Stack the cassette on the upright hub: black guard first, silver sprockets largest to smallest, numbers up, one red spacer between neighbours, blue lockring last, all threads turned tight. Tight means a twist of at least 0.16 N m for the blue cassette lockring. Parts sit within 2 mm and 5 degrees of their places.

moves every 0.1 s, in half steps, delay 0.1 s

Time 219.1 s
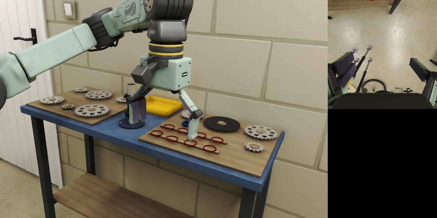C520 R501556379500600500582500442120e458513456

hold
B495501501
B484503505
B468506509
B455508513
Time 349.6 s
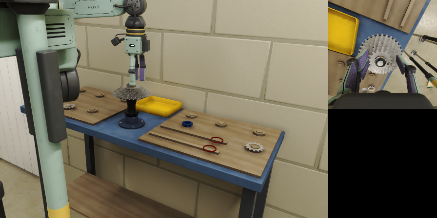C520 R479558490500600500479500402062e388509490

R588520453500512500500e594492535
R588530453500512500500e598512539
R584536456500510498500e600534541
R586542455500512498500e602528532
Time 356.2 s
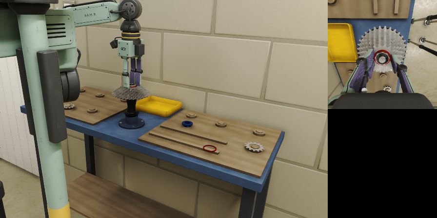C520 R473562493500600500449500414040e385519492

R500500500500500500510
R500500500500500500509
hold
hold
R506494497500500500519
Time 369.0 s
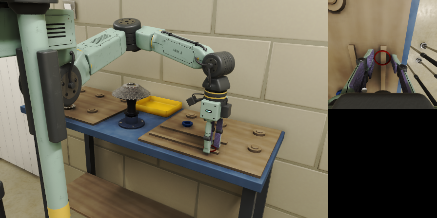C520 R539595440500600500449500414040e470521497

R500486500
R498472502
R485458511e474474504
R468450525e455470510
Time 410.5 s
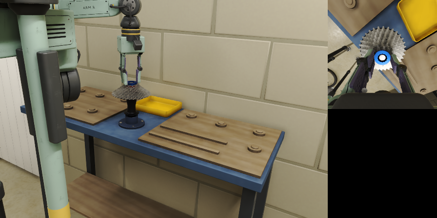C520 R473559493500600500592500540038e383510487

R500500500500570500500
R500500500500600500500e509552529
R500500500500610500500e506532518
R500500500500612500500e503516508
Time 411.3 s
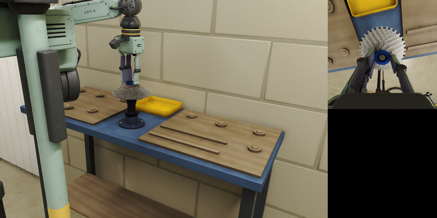C520 R473559493500600500566500425038e385517491

R500500500500612500500e500500500
R500500500500614500500e500500500
R500500500500614500500e498496498
R500500500500614500500e498498498
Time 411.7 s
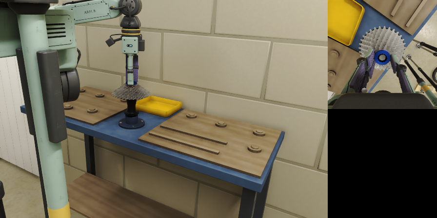C520 R473559493500600500489500401038e385518492

R500500500500612500500e498506502
R500500500500614500500e500500500
R500500500500614500500e502506504
R500500500500614500500e500504502
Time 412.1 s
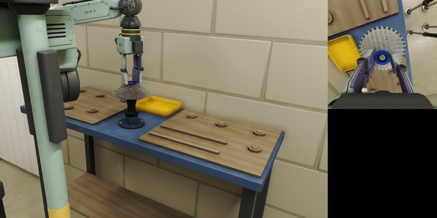C520 R473559493500600500419500441038e385518491

R500500500500612500500e495490494
R500500500500612500500e498498498
R500500500500614500500e500500500
R500500500500614500500e500504502
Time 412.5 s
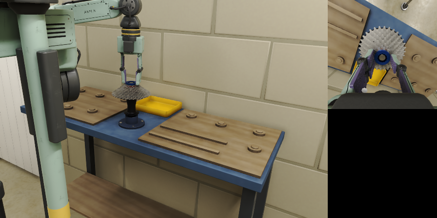C520 R473559493500600500402500520038e385518491

R500500500500614500500e500508504
R500500500500612500500e505526512
R500500500500614500500e512544521
R500500500500588500500
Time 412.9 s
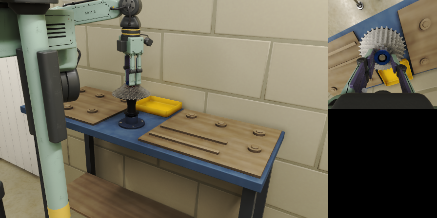C520 R473559493500600500449500586038e385520493

R500500500500542500500
hold
R500500500500502500500
hold
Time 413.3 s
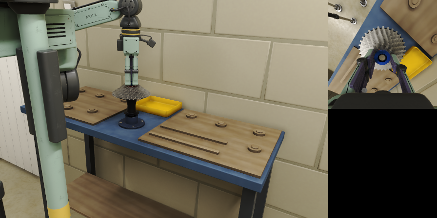C520 R473559493500600500487500599038e387526495

hold
R500500500500500500510
R500500500500500500508
hold
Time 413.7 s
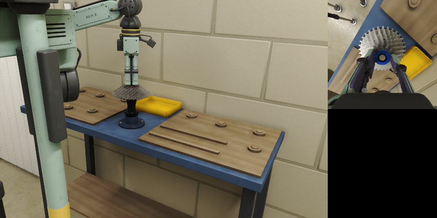C520 R473559493500600500487500599038e387526495

hold
hold
hold
R500500500500476500500e493484493
R500500500500436500500
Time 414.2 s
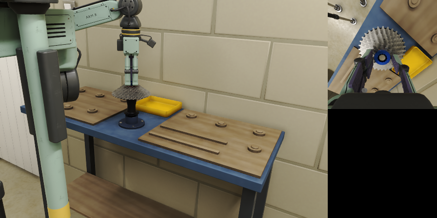C520 R473559493500600500487500599046e387526495

R500500500500408500500e486452477
R500500500500398500500
R500500500500396500500e487444471
R500500500500396498500
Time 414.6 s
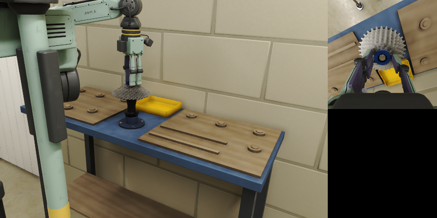C520 R473559493500600500434500575046e385517491

R500500500500398498500
R500500500500396500500e497480488
R500500500500394500500e500502502
R500500500500398500500e500506504
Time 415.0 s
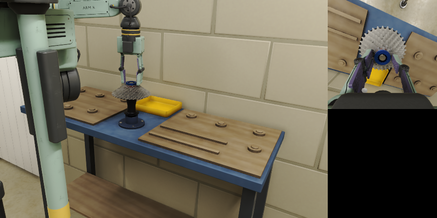C520 R473559493500600500400500507046e383509487

R498500500500394500500e500498498
R500500500500396500500e500502500
R500498500500394500500e500496498
R500500500500396500500e500500500
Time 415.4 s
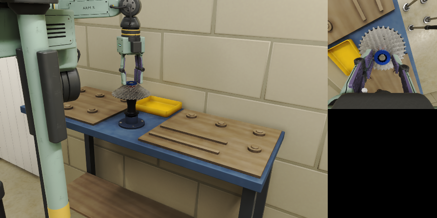C520 R473559493500600500423500436046e383510487

R500500500500396500500e500500500
R500500500500396500500e500496498
R500500500500396500500e500498500
R500500500500396500500e498508504
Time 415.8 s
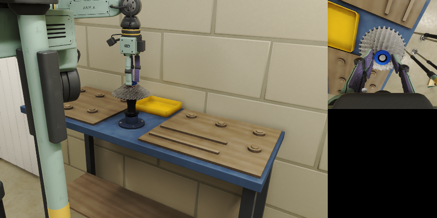C520 R473559493500600500489500401046e384509487

R500500500500398498500e498504500
R500500500500394500500e500504502
R500500500500396500500e500496498
R500500500500394500500e500502502
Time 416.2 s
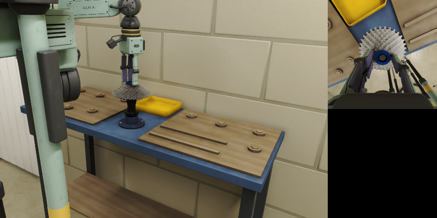C520 R473559493500600500561500421046e383509487

R500500500500396500500e500498500
R500500500500398500500e500496498
R500500500500418500500
R500500500500460498500
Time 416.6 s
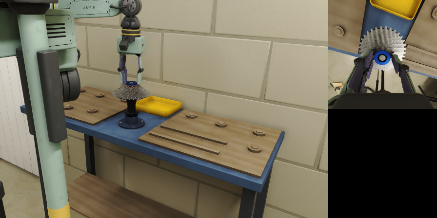C520 R473559493500600500599500487046e384509487

hold
R500500500500500500500
hold
R500500500500500500482
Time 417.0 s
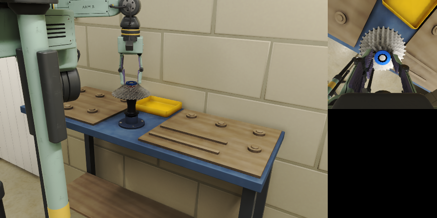C520 R473559493500600500600500505046e383508486

hold
hold
hold
R500500500
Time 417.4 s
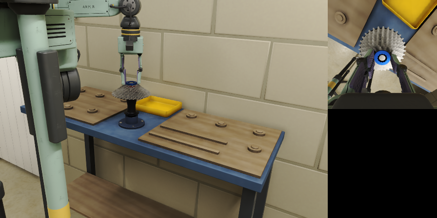C520 R473559493500600500600500505039e383508486

hold
hold
hold
R500500500500524500500
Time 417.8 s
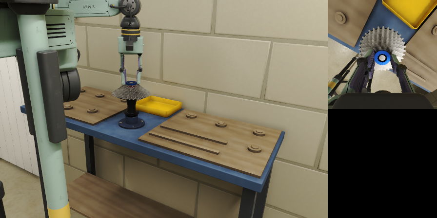C520 R473559493500600500600500505038e383508486

R500500500500564500500
R500500500500592500500e509548527
R500500500500602500500
R500500500500606500500e510526515
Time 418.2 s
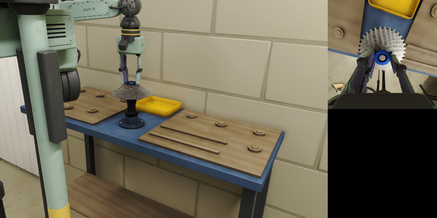C520 R473559493500600500594500465038e384514489

R500500500500604500500e505510506
R500500500500606500500e500496498
R500500500500604500500e500496498
R500500500502604500500e500500500
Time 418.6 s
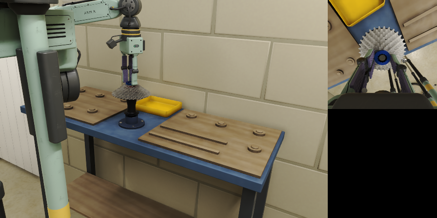C520 R473559493500600500543500410038e385518491

R500500500502604500500e500496498
R500500500500606500500e500500500
R500500500500606500500e498496498
R500500500502606500500e502498500
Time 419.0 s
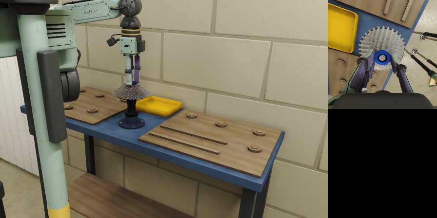C520 R473559493500600500468500405038e385518491

R500500500502604500500e500500500
R500500500500606500500e500504502
R500500500500604500500e500508504
R500500500500604500500e496498498
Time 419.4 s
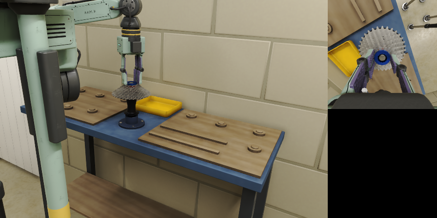C520 R473559493500600500411500455038e385518492

R500500500500606498500e500504500
R500500500500606500500e498498498
R500500500500604500500e498498498
R500500500500604498500e496502498
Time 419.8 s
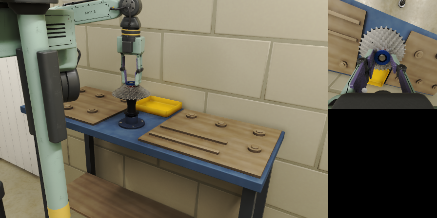C520 R473559493500600500405500530038e385518492

R500500500500604500500e501518508
R500500500500604500500e503512506
R500500500498604500500e505520510
R500500500500584500500
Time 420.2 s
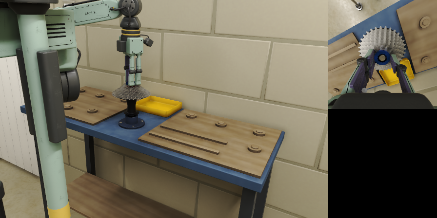C520 R473559493500600500452500588038e385520492

R500500500500544500500
hold
hold
R500500500500502500514
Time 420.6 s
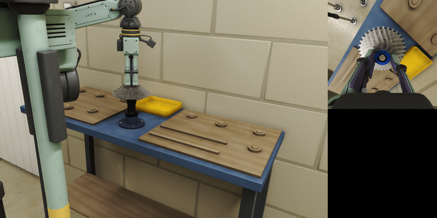C520 R473559493500600500487500599038e386523494

hold
hold
hold
hold
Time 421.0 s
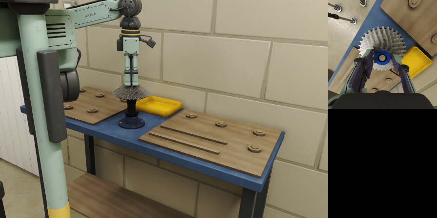C520 R473559493500600500487500599050e386524494

hold
R500498500e500494498
R500480500e502484496
R500462498e504476496
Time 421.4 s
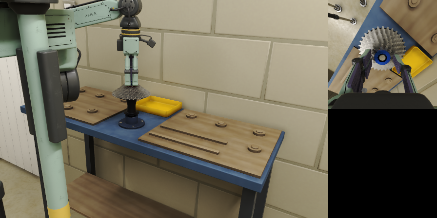C520 R473558493500600500488500599052e386523494

R493448487e501472492
R485440473e495470486
R471450449e482474480
R461468431e469482475
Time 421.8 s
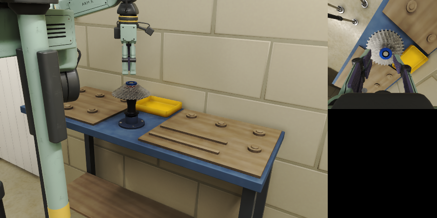C520 R471547489500600501488499599052e386517492

R457484428e465490473
R462496439e470498477
R478502464e483502488
Re496500496
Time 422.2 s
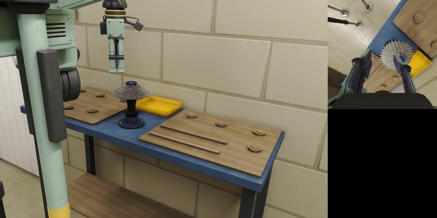C520 R463544475500600501488499599052e379515487

hold
hold
hold
hold
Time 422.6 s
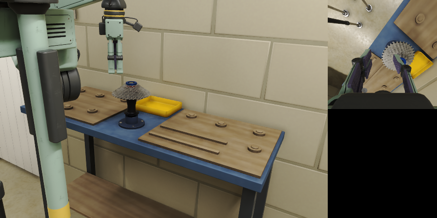C520 R463544474500600500488500599052e379515486

hold
hold
hold
hold
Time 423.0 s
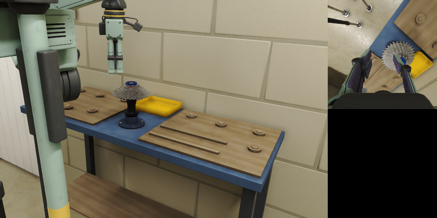C520 R463544474500600500488500599052e379515486

hold
hold
